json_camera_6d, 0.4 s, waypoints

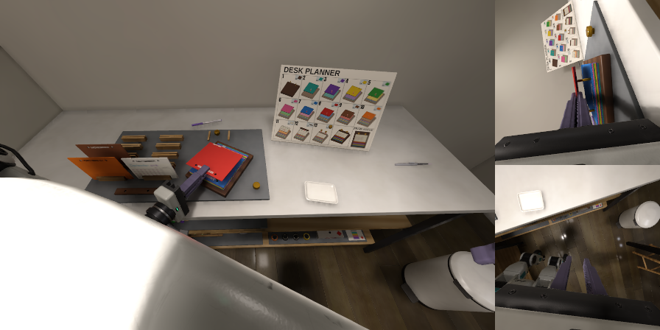R 406 155 275, 0 62 78, 91 32 -25, 30. L -141 18 568, 48 -62 62, -5 69 73, 2. Base. Head 24 52. Camera 1343, 0 -62 -78
{"right": {"position": [0.406, 0.155, 0.275], "rotation": [0.407, -0.717, 0.566, 0.913, 0.319, -0.254], "gripper": 0.030}, "left": {"position": [-0.141, 0.018, 0.568], "rotation": [0.875, 0.379, -0.299, -0.049, 0.686, 0.726], "gripper": 0.002}, "base": [0.000, 0.000, 0.000], "head": [0.420, 0.900]}

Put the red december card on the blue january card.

{"right": {"position": [0.406, 0.155, 0.275], "rotation": [0.407, -0.717, 0.566, 0.913, 0.319, -0.254], "gripper": 0.030}, "left": {"position": [-0.140, 0.023, 0.574], "rotation": [0.875, 0.379, -0.300, -0.048, 0.685, 0.727], "gripper": 0.000}, "base": [0.000, 0.000, 0.000], "head": [0.420, 0.899]}
